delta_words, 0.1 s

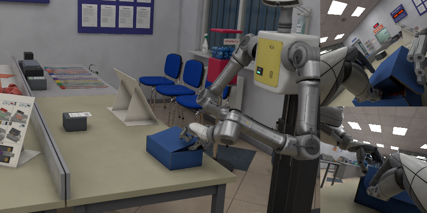R 226 597 1653, -35 60 -72, -61 -73 -30, 0, tips 17 40 135, 18 57 135, 7 47 80, -10 44 71. L 142 561 1595, -42 80 42, 66 59 -46, 27, tips 14 -22 134, 16 -83 136, 7 -47 80, -11 -43 71. Base. Camera 667, 1 25 97, 100 -5 0

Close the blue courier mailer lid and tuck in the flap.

R left 3 up 10 near 1 tipnear 1 tipleft 3 open 1t500501500i499505501r500500500 L right 2 down 11 near 2 tipaway 10 tipleft 3 open 26t496525499i500500500m500500501r500500500
